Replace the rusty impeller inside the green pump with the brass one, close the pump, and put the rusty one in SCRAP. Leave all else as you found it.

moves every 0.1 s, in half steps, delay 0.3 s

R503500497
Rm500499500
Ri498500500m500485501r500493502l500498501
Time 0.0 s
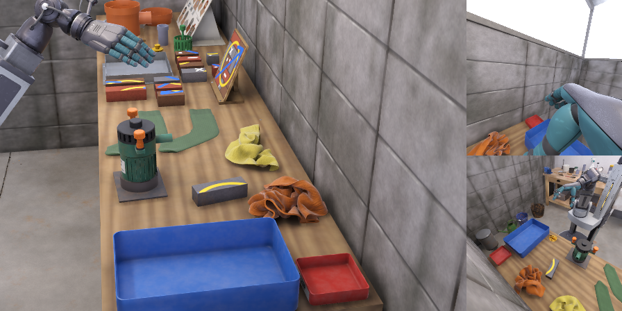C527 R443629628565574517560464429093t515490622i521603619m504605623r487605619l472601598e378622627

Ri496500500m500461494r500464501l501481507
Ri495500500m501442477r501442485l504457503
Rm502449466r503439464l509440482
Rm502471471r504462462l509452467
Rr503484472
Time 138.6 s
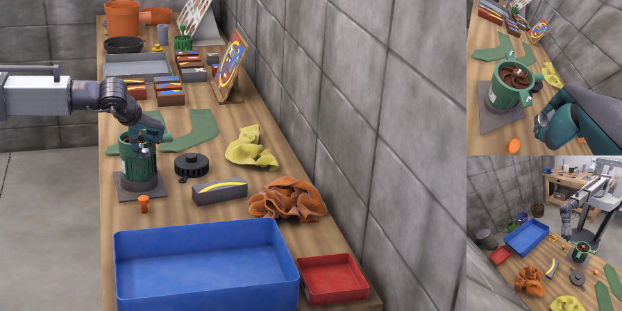C527 R442703647500600501564500576002t516532621i516565623m507533570r492528565l483531556e402652619

R512554463500536500500
R512554463498536499500
R512554463497536500500
R511552465497536500500
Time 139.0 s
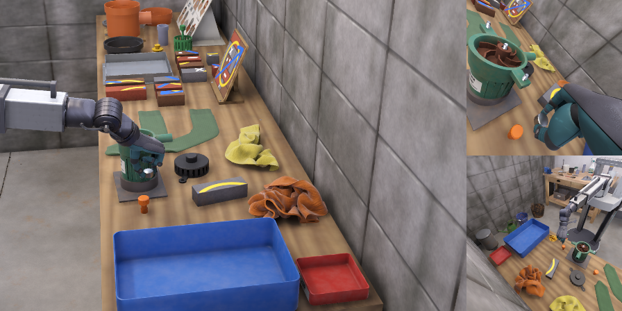C527 R444715640500600501582500557002t516532621i516564623m507533570r492528565l483531556e399662617

R511552465498536499500
R510554469500534500500
R508554475500532500500
R507548485498526499500
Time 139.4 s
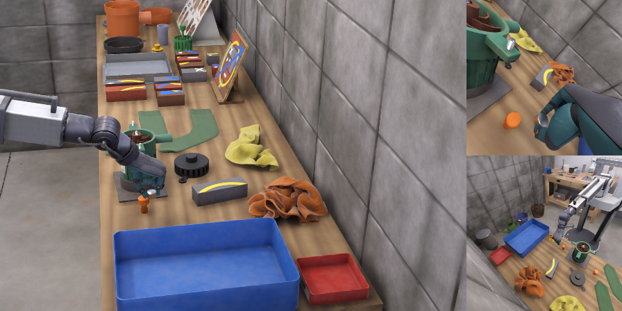C527 R447726632500600500594500533002t515531622i516564623m507533570r492528565l483531556e398672616

R504540493497518500500
R501522496499510502500
R500508497500504500500
hold
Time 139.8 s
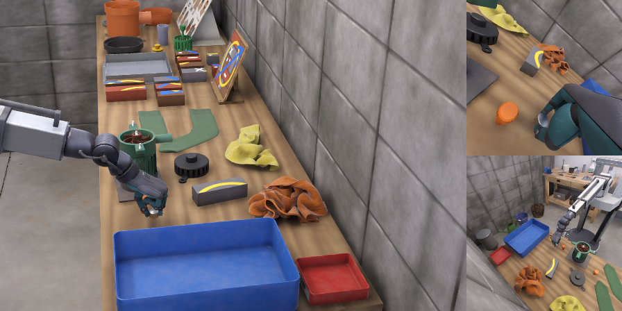C527 R449738627501600501599499510002t515532622i516564623m507533570r492528565l483531556e397681617

hold
hold
R501502498
R501504498
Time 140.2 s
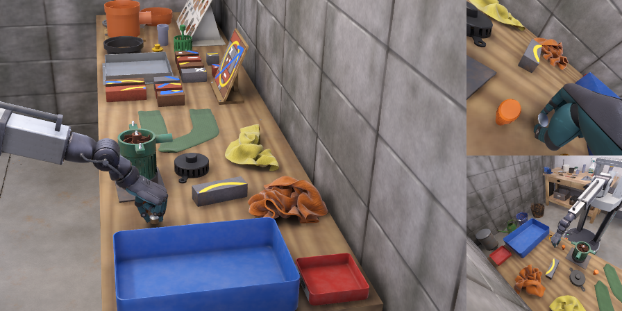C527 R449741627500600500600500506002t515531622i516564623m507533570r492528565l483531556e397684618

R501506498
R501508498
R501508498
R501506498
R501500498
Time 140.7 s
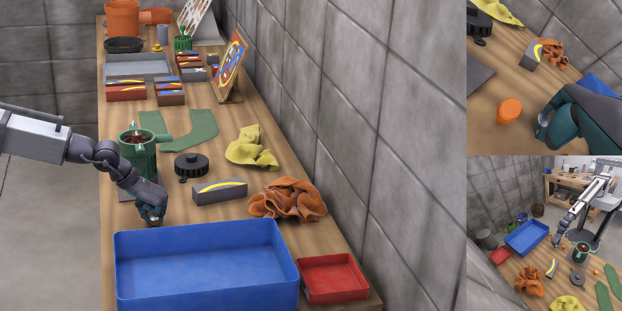C527 R449742627500600500600500506002t515531622i516564623m507533570r492528565l483531556e397684618

hold
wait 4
Rt502516495i502483496
Rt501507498i501492499r500500499
Rt500499500i501500500r500500499l500500499
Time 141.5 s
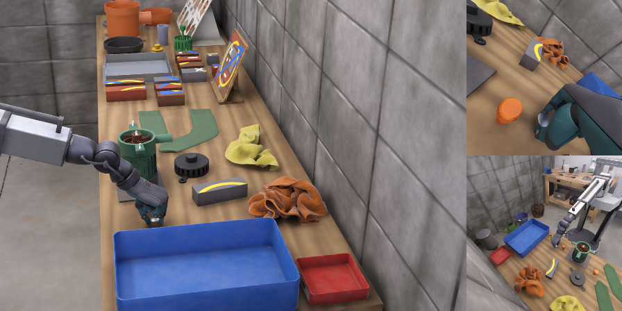C527 R449742627500600500600500506002t515532621i516564623m507533570r492528565l483531556e397685618

Ri500501500r499500500l500500499
Ri500501500r499500500l500500501
Rt500499500i500501500r500500501l500500501
Rt500498500i500502500r501500500
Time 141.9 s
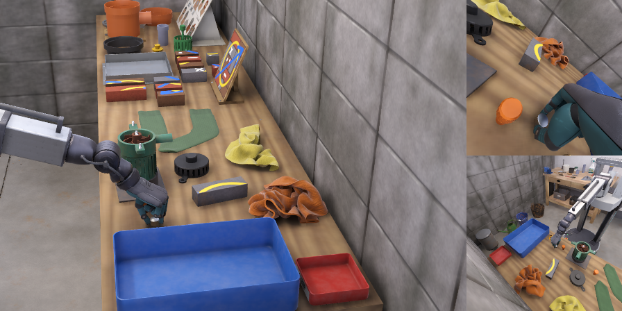C527 R449742627500600500600500506004t515530622i516565623m507533570r492528564l483531556e398685618

Rt500493500i500506500m500500503r500500502l500500502
Rt500488500i499511500m500502506r500500503l500500504
Rt500487500i499508500m500502508r499502506l500500509
Rt500490500i499504500m500500509r500502506l500501510
